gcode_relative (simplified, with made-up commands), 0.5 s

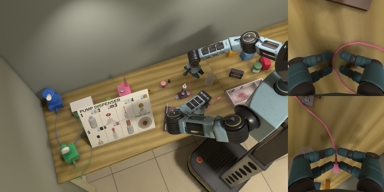R 520 -89 58, 1 -20 -98, 100 5 0, 3, tips 19 -10 109, 19 10 109, -19 13 111, -19 -13 111. L 320 88 -6, 3 3 -100, 80 -60 0, 13, tips 19 15 109, 19 -15 109, -19 -15 109, -19 15 109. Base. Camera 33 720 1472, 36 -29 -89, -66 -75 -3

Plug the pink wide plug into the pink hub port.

T1 G91 G1 X0.0 Y0.0 Z0.0 A0.0 B0.0 C0.0 S3.0
T2 G91 G1 X-1.5 Y-21.7 Z25.0 A0.0 B0.0 C5.3 S23.4
T2 M100 (thumb) 0.0 5.3 0.0
T2 M100 (index) 0.0 -4.5 0.1
T2 M100 (middle) 0.0 -4.2 -0.6
T2 M100 (ring) 0.0 5.2 0.1
